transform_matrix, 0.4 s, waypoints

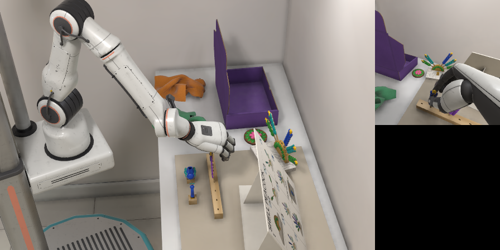R 497 -230 140, 19 37 -91, 93 -37 5, 19, tips 29 51 177, 31 82 176, 6 102 178, -17 103 172, -39 106 155. Base. Camera -169 -1510 1440, 32 70 -64, 90 -44 -3
matrix: 0.323 0.926 0.195 0.497 0.851 -0.375 0.369 -0.230 0.414 0.046 -0.909 0.140; gripper: 0.019; thumb: 0.029 0.051 0.177; index: 0.031 0.082 0.176; middle: 0.006 0.102 0.178; ring: -0.017 0.103 0.172; little: -0.039 0.106 0.155
base: 0.000 0.000 0.000

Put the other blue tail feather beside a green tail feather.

matrix: 0.323 0.926 0.195 0.497 0.851 -0.375 0.369 -0.230 0.414 0.047 -0.909 0.140; gripper: 0.003; thumb: 0.029 0.061 0.175; index: 0.028 0.065 0.171
